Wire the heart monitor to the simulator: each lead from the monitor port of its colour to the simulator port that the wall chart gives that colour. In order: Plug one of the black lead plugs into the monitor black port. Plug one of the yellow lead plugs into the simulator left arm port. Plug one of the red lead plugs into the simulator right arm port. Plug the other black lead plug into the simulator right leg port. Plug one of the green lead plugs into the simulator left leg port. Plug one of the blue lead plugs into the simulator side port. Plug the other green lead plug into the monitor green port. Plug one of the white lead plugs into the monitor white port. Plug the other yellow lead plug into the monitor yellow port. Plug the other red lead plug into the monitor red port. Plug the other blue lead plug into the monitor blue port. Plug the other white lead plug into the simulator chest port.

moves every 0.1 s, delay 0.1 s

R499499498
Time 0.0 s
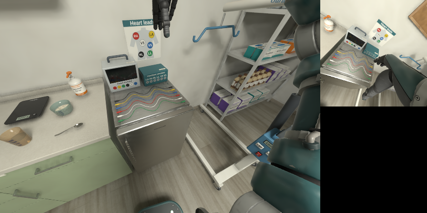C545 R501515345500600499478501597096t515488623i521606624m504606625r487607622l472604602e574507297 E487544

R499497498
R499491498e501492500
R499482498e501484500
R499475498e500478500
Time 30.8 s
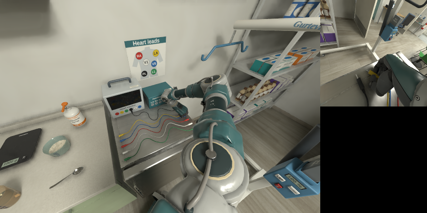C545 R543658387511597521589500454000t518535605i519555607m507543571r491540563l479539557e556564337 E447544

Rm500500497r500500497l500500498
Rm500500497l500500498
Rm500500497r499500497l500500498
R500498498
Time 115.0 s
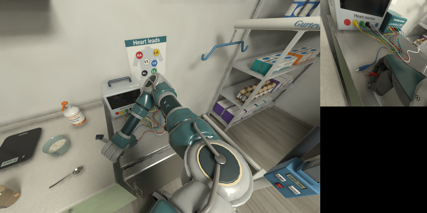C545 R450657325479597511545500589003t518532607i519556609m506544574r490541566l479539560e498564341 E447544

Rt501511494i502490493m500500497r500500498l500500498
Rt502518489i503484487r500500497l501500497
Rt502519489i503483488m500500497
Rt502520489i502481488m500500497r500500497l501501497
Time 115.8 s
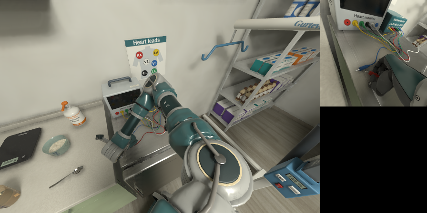C545 R450657325479597511545500589000t518535606i519554608m507544568r490541560l479540555e498564341 E447544

R500487499m500500497r500501497l500501498
R498477503501502499500
R494469510502507497500m500500497l500501498
R490469517504512496500m500501498r499501498
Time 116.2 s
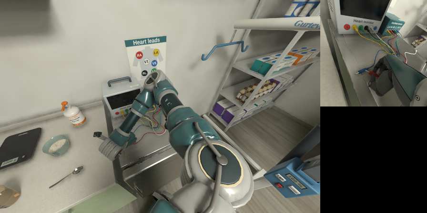C545 R449650326480597512547499588000t519535606i519554608m507544565r490541558l479541553e498562342 E447544

R487477521505515495500
R487487522505516494500
R487492522505516494500
R487496521505517494500
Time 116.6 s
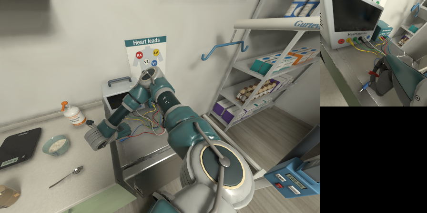C545 R445642336491597522564489576000t519535606i519554608m507545563r490542556l478541551e494558340 E447544

R487499521505517494500
R487502521505516494500
R487505522505516495500
R487508523505515495500
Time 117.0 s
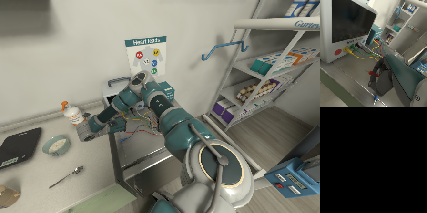C545 R440642346506596529579478557000t519535606i519554608m507545563r490542556l478541551e485560337 E447544

R487512523504513495500
R490511518504510496500
R495506509
hold
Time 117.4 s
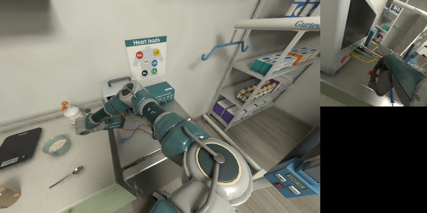C545 R436647354517593532586470541000t519535606i519554608m507545563r490542556l478541551e476567330 E447544

R501499499500500501500
hold
hold
hold
R491500516500503500500
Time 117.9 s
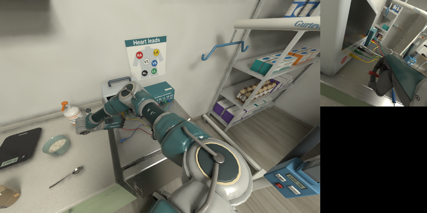C545 R436647355517593532586471541000t519535606i519554608m507545563r490542556l478541551e475567330 E447544

R483500533499506500500
R481500537499505499500
R484500531500502500500
R490499520
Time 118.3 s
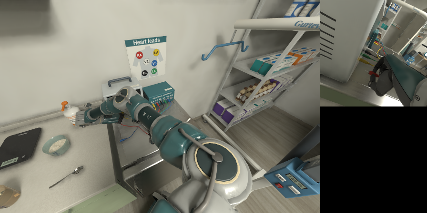C545 R429647367519594529588470536000t519535606i519554608m507545563r490542556l478541551e467573322 E447544

R496498511501500500500
hold
R500499500
hold
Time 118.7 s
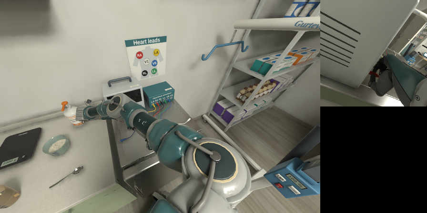C545 R427647372519594529589470536000t519535606i519554608m507545563r490542556l478541551e465574320 E447544

hold
R499499503500499500500t501518489i504482486m500500499r500501500l500501499
R497498507500498500500
R496498509500498500500t501517490i504482487
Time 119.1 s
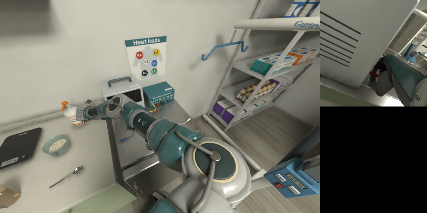C545 R427647372519594530588470536000t519535606i519554608m507545563r490542556l478541551e464575319 E447544

R496499509
R497499507t503516491
R498499504i504483487
hold
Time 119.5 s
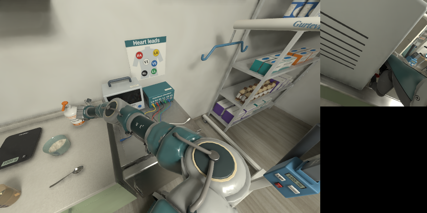C545 R425647376519594530588470538000t516535605i519555608m507545562r490543556l478542551e461577317 E447544

hold
R501499499t502508496i502490494
R502499496t500500501i500499500
R502499496t500499500i500501500
